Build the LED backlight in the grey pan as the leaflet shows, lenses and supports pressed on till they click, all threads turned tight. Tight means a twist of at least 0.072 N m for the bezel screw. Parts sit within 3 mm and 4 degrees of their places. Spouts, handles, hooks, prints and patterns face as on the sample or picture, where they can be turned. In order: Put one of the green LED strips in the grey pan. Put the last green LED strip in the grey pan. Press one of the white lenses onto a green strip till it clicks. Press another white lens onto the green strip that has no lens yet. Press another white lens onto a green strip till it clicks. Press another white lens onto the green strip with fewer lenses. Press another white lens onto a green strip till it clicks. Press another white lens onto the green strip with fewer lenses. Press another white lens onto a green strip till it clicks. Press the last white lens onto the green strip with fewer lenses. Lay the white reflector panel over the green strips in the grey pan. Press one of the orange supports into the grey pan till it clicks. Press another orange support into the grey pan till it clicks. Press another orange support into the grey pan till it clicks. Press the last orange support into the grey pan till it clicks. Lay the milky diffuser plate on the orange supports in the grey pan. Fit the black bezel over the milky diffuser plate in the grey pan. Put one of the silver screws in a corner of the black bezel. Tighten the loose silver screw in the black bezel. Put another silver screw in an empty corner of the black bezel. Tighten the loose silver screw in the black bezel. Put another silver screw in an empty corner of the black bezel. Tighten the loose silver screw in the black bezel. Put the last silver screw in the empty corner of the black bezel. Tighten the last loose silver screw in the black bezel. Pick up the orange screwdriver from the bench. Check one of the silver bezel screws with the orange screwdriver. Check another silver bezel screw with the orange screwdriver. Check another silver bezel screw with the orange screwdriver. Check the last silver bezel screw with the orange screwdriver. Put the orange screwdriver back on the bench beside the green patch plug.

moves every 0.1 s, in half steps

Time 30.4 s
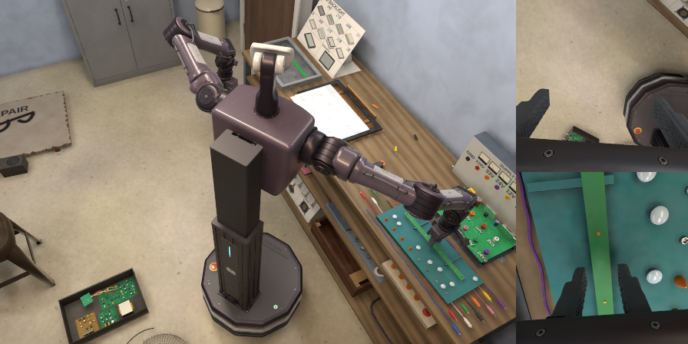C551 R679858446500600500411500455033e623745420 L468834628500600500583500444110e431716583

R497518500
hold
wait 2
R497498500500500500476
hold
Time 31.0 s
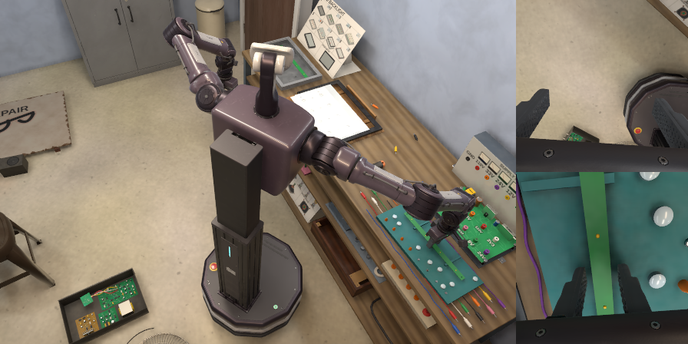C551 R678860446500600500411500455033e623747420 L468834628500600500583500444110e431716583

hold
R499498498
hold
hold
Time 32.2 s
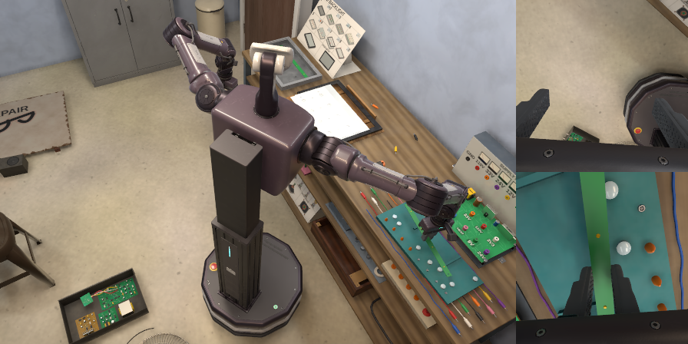C551 R668850448501600500402500478019e620733415 L468834628500600500583500444110e431717583

R452500507501532502500
R462498504500524500500
R475498504500514500500
hold
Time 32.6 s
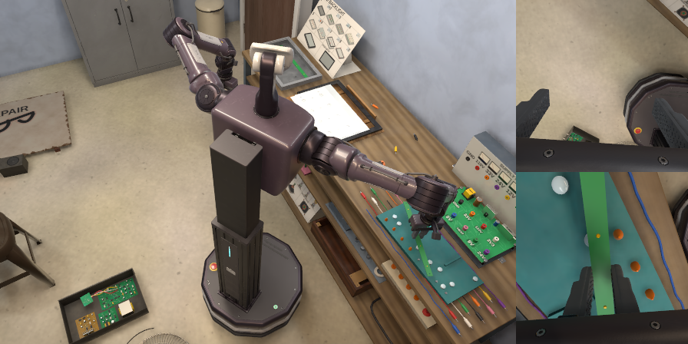C551 R660850450500600500400500497019e619729414 L468834628500600500583500444110e431716583

hold
hold
hold
hold
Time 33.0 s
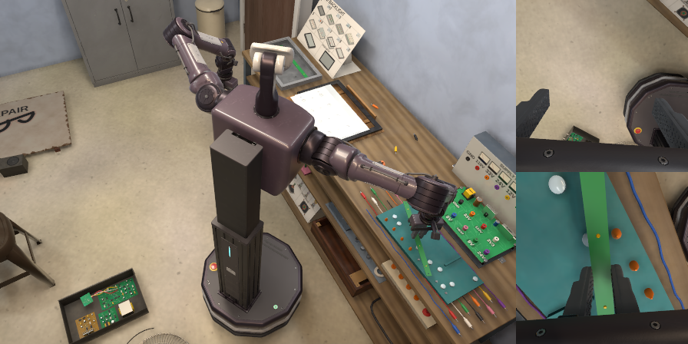C551 R660850450500600500400500497019e619729414 L468834628500600500583500444110e431717583

B503501504
B508504512
B514507521
B519509529
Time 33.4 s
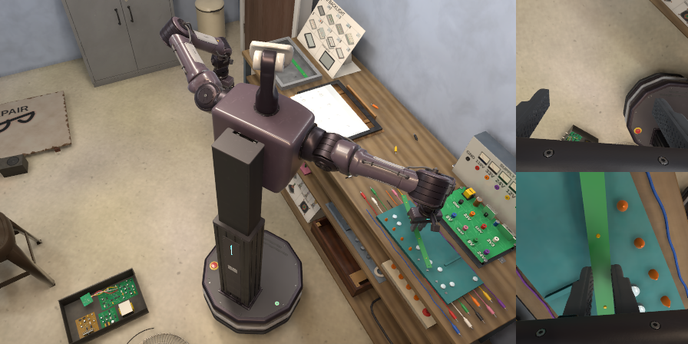C551 R662851461500600500400500492019e621730421 L462834631500600500585500448110e428717584

B524512537
B529515544
B533517551
B537519557
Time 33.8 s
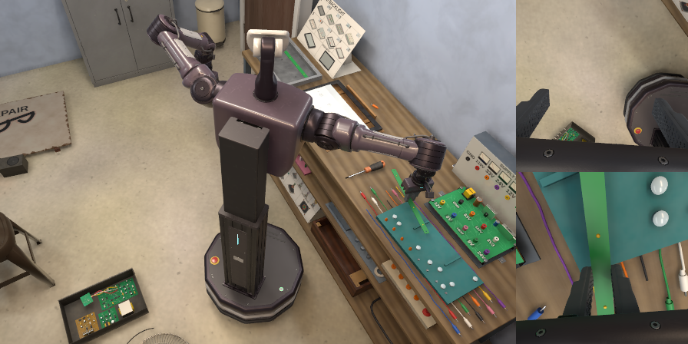C551 R663851500500600500402500478019e628730451 L441834639500600500592500461110e415717587

B541521563
B544523568
B546525573
B548527576
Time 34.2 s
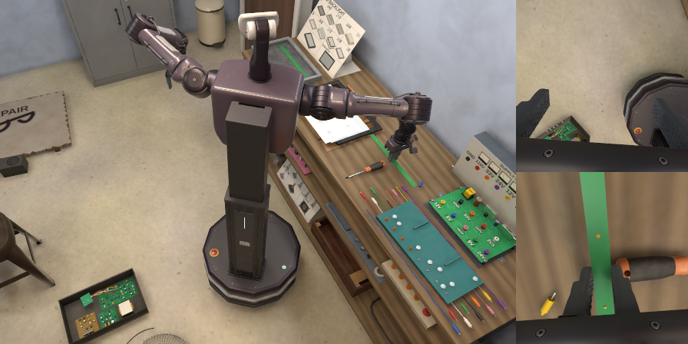C551 R656851556500600500409500458019e632729500 L409834644500600500598500481110e395717588

B550528579
B551528580
R498496497 B551528581
B551528580
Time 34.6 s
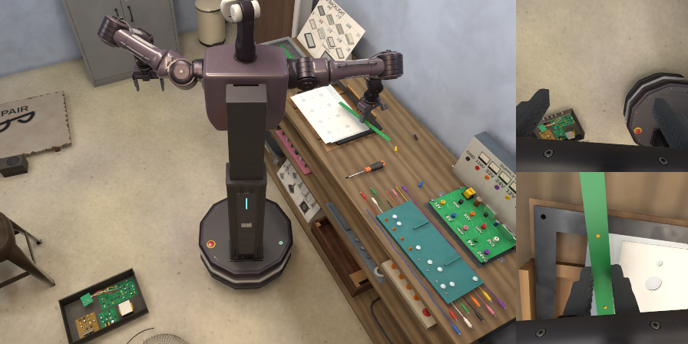C551 R631850617500600500423500437019e622729556 L371834642500600500600500506110e371717584

B551528580
B549528578
B547526575
B545525571
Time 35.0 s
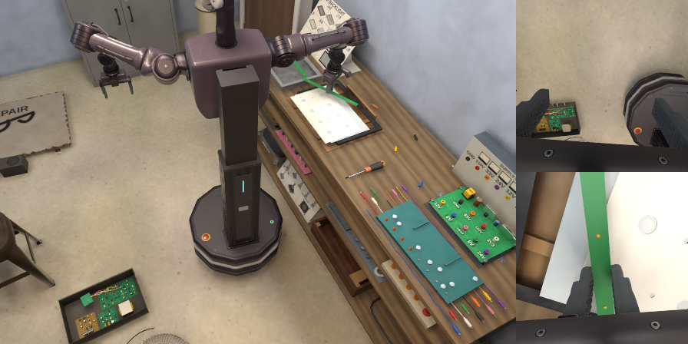C551 R595850668500600500440500420019e600729608 L336834631500600500596500529110e349717575

B543523567
B540521562
B536518556
B532516549
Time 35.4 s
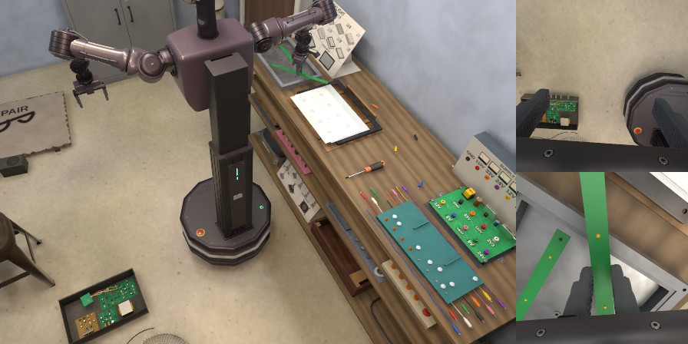C551 R559850701500600500455500410019e574729644 L311834617500600500589500546110e334716564

B527514542
B522511535
B517508527
B512506519
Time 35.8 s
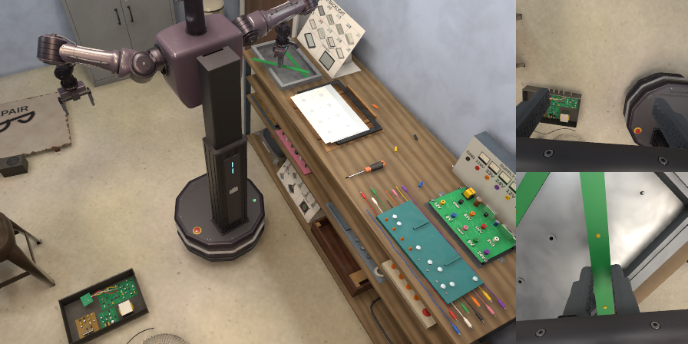C551 R537850716500600500465500406019e556729663 L298834608500600500584500555110e327716556

B507503510
hold
R502500499501500502500
hold
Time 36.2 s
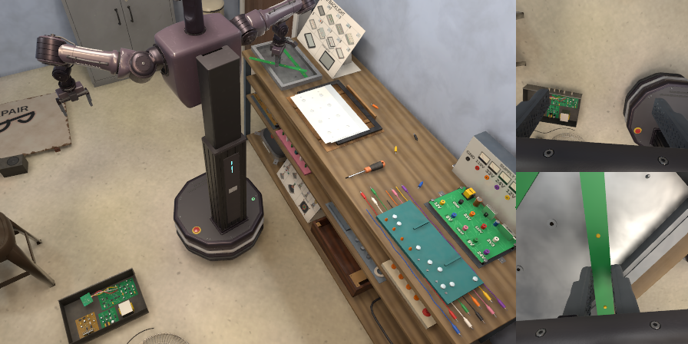C551 R535850717500600500466500406019e553729666 L298834607500600500583500556110e325716555

hold
hold
R498498501500506500500
R499498506500514500500
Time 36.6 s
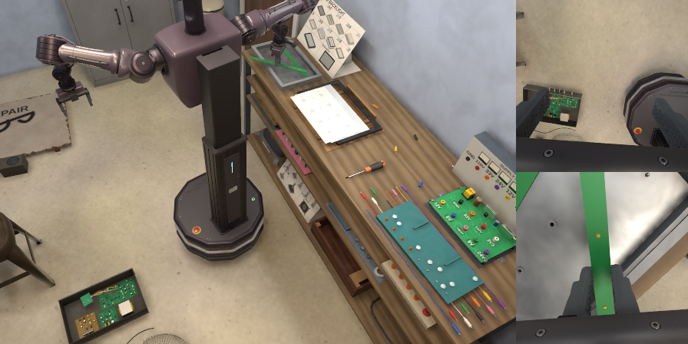C551 R535850718500600500462500407019e553729666 L297834607500600500583500556110e325717555

R501498512500522500500
R502498516500528500500
R502498516500532500500
R501500517500534500500
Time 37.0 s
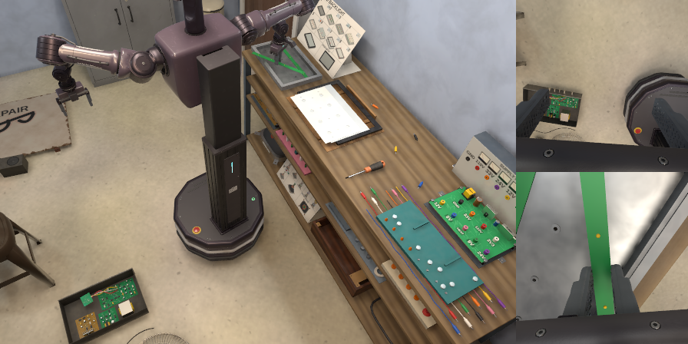C551 R535850722500600500443500418019e552732667 L298834607500600500583500556110e325716555

R499498518502534499500
R499498518502532499500
R499498516500532500500
R502500516500532500500
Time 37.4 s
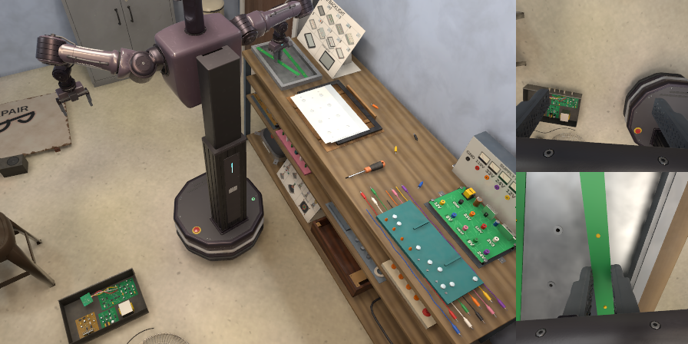C551 R535850726500600500424500435019e552735668 L297834607500600500583500556110e325717555

R501500514500532500500
R500500513500534500500
R500502513500532500500
R500508513500526500500
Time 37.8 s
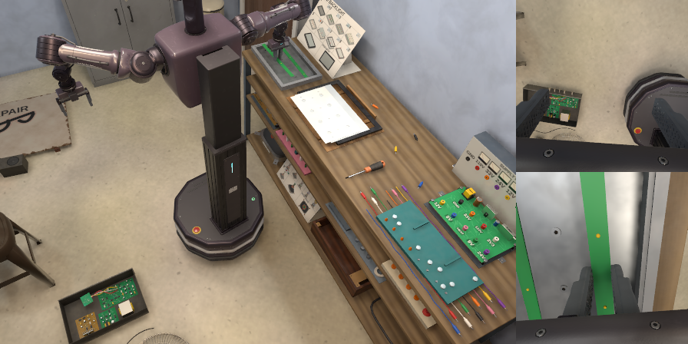C551 R535851730500600500411500455019e551739670 L298834607500600500583500556110e325716555

R501518512500514500500
R500526507500504500500
R501518502
R502506499502500499500
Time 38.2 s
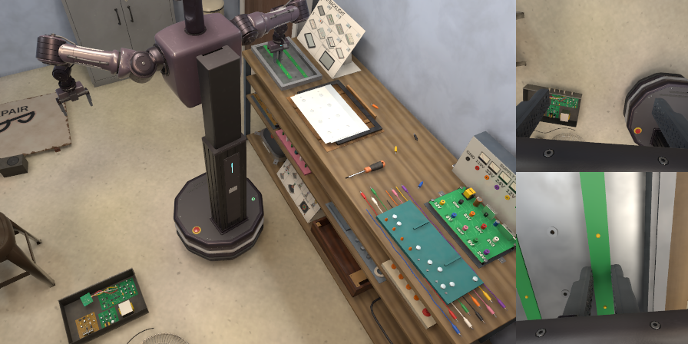C551 R535856731500600500409500459019e549744671 L298834607500600500583500556110e325717555

hold
hold
hold
hold
R500510497
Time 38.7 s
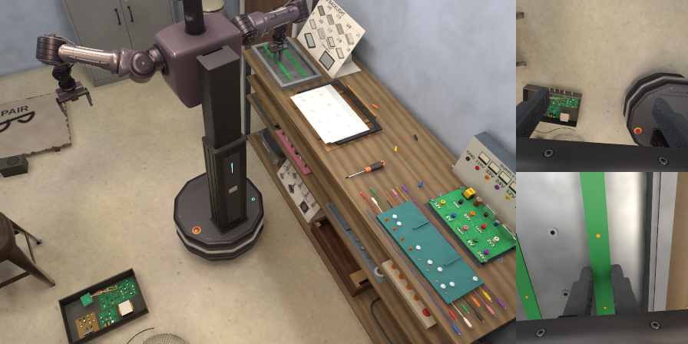C551 R535856731500600500409500459019e549744671 L298834607500600500583500556110e325717555

R500522497
R500522497501502502500
R502516499
R500516497500500500500
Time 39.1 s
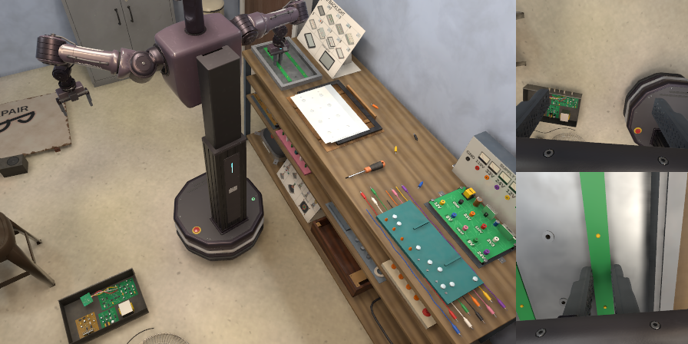C551 R535860731500600501408500460019e548746672 L298834607500600500583500556110e325716555

R499514496
R499506498
hold
hold
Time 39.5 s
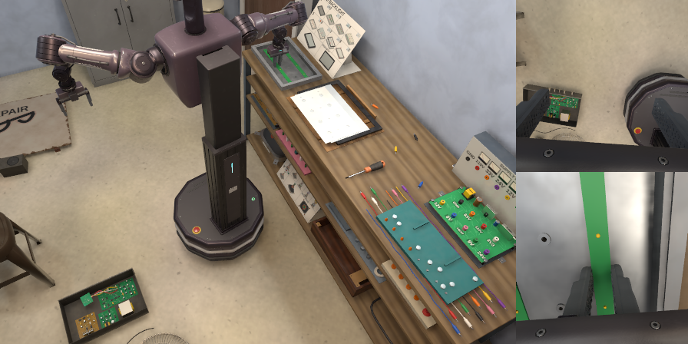C551 R535863731500600500409500459019e548748672 L298834607500600500583500556110e325716555

R500498497
hold
hold
R500498497500500500511
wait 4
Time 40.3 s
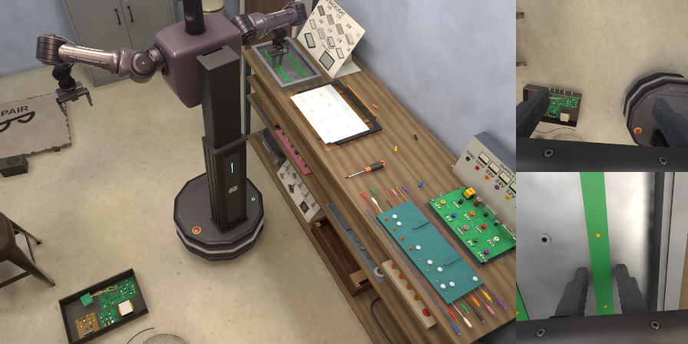C551 R535863731500600500409500459030e548748672 L298834607500600500583500556110e325716555

hold
R499486498
R500464497
R500450497
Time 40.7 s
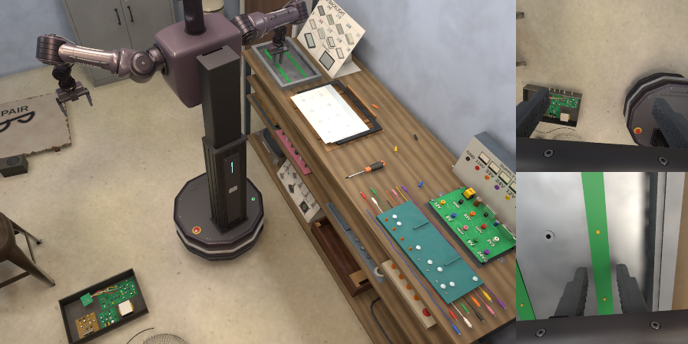C551 R535858731500600500409500459030e549746672 L298834607500600500583500556110e325716555

R500448497
R500460497
hold
R500496500
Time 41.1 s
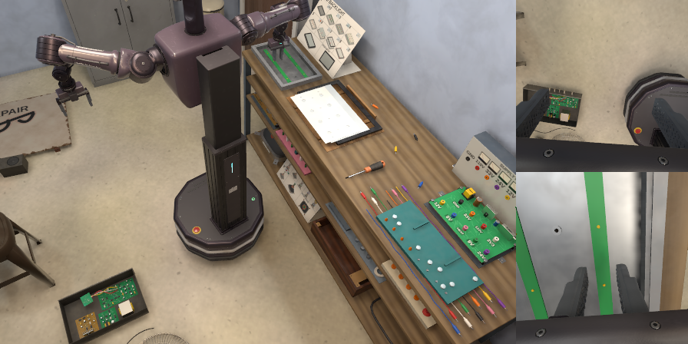C551 R535851731500600500409500459030e550741670 L297834607500600500583500556110e325717555

hold
hold
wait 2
R502498496
hold
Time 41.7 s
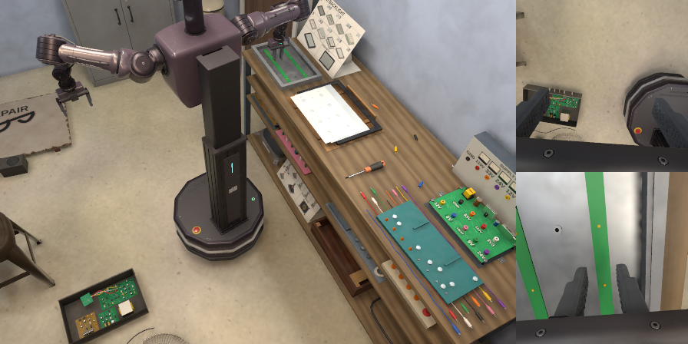C551 R535851731500600500409500459030e550741670 L298834607500600500583500556110e325716555

hold
hold
B499499499
B495498496
B489497492
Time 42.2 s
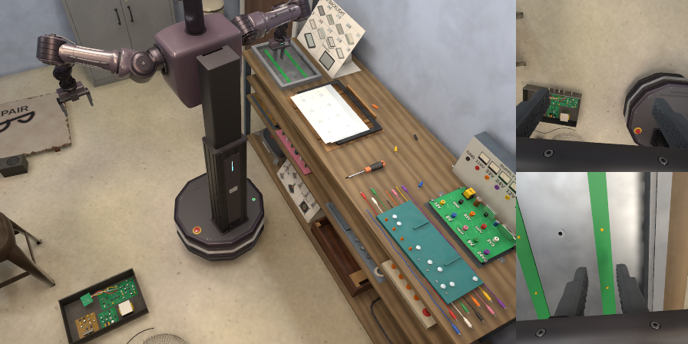C551 R537851730500600500408500460030e551741669 L299834608500600500583500555110e326716555

B484495487
B478493483
B473491479
B468489476
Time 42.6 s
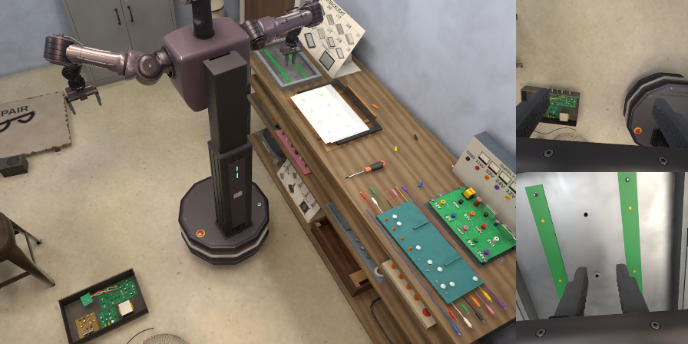C551 R554851718500600500406500465030e563740658 L309834609500600500586500550110e332716555

B464488472
B459487468
B455486464
B451485461
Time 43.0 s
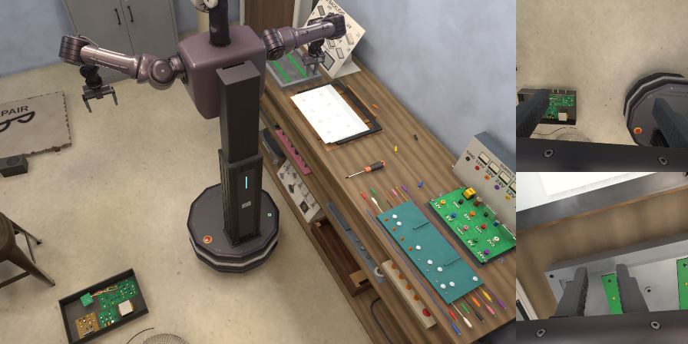C551 R583851694500600500403500475030e585741635 L328834611500600500591500541110e345716555

B447484459
B443482456
B440481454
B438481452
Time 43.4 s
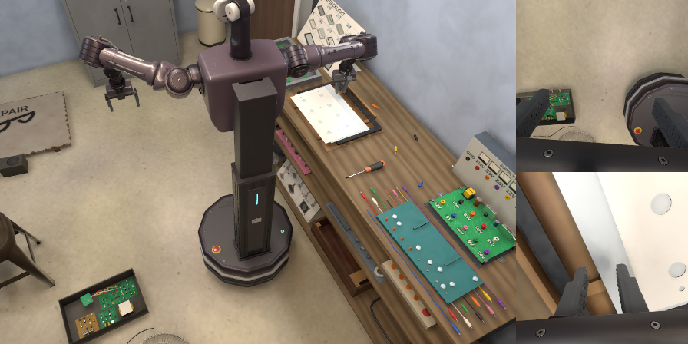C551 R618851658500600500401500489030e611741600 L354834611500600500596500528110e363716553

B435481450
B433481448
B432480447
B431480446
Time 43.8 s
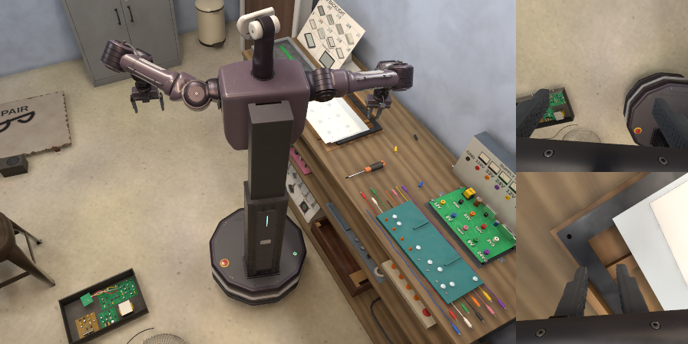C551 R652851610500600500400500505030e635741555 L384834606500600500599500513110e383716548

B431479446
B430479446
B430479446
B432480447
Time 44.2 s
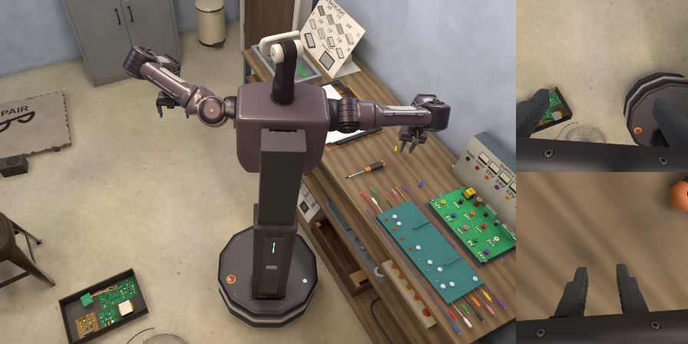C551 R679852555500600500402500521030e653741504 L414834595500600500600500496110e403716538

B433480448
B434481449
B436481450
B439482452
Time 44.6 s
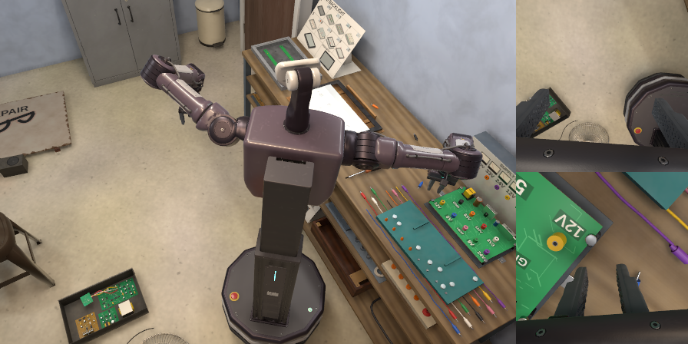C551 R695851500500600500407500536030e661741453 L439834582500600500598500480110e420717527

B442482455
B445483457
B449484460
B452485463
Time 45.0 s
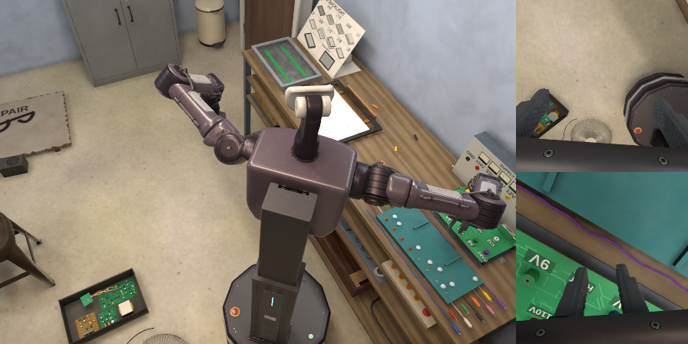C551 R701851453500600500412500548030e662741409 L458834567500600500595500468110e433717515

B456486466
B461488470
B467489473
B471490477
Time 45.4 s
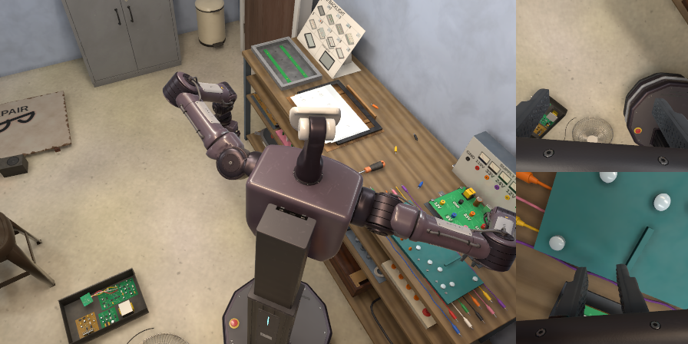C551 R702851420500600500417500556030e659741379 L471834556500600500591500459110e441717506

B476492481
B481494486
B487496489
B492497493
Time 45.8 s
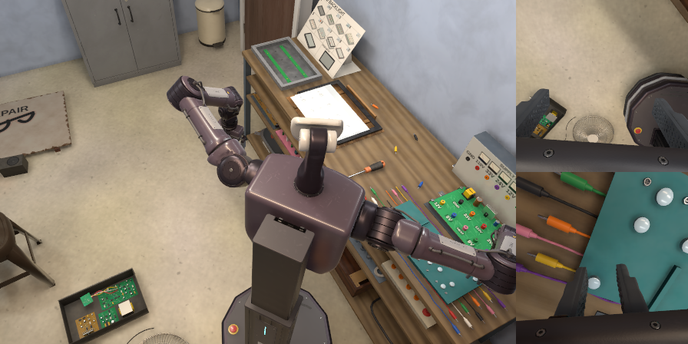C551 R702851405500600500420500559030e656741363 L476834550500600500590500456110e445717501

hold
hold
hold
hold
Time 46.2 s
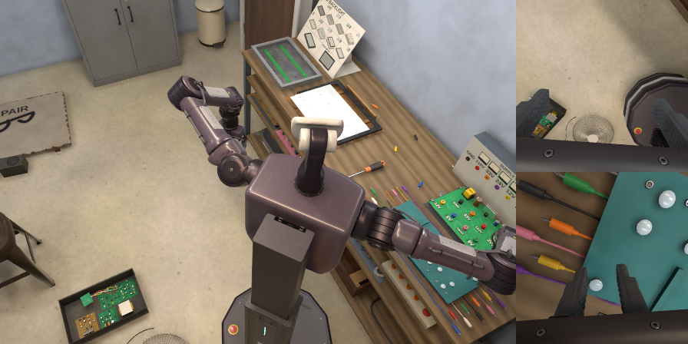C551 R702852405500600500420500559030e656741362 L476834550500600500589500455110e445717500

hold
hold
hold
hold
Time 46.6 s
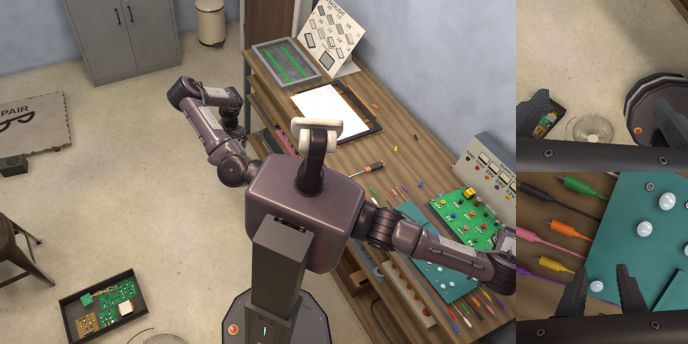C551 R702851404500600500420500559030e656741362 L476834550500600500590500455110e445716500

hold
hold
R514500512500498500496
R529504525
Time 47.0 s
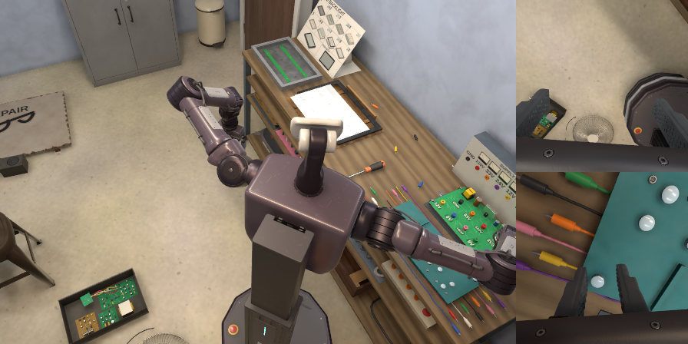C551 R704852407500600500419500559030e656743363 L476834550500600500589500455110e445716500

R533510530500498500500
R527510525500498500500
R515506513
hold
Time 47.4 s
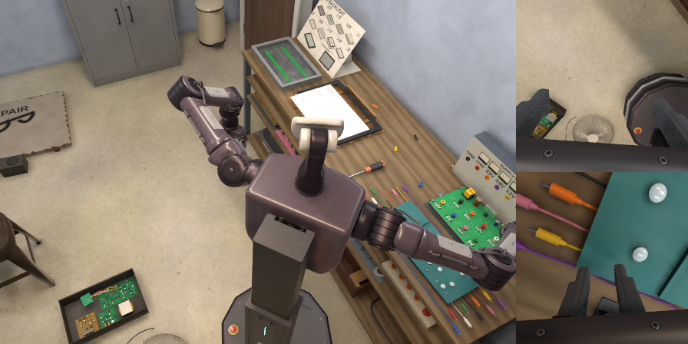C551 R709854411499600500419500558026e658751369 L476834550500600500589500455110e445716500

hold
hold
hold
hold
